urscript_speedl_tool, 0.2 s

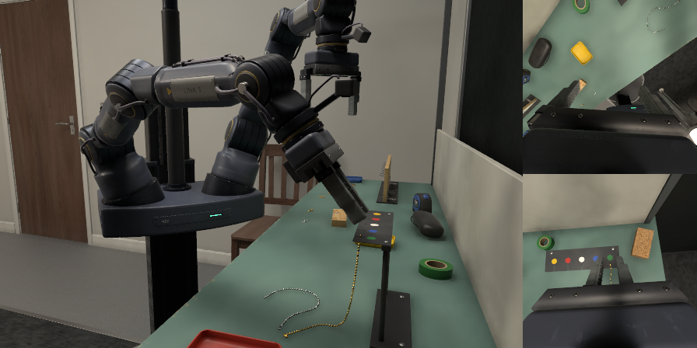R 132 140 509, 57 79 -20, -33 0 -94, 25. L 150 5 840, 0 100 0, -91 0 -42, 110. Camera 328, 0 17 99, 100 0 0

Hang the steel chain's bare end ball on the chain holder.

speedl(in_tool([-0.081, -0.006, -0.067, 0.30, -0.30, -0.41]), a=5) # right
rq_move(198) # right
speedl(in_tool([0.000, 0.000, 0.000, 0.00, 0.00, 0.00]), a=5) # left
rq_move(0) # left
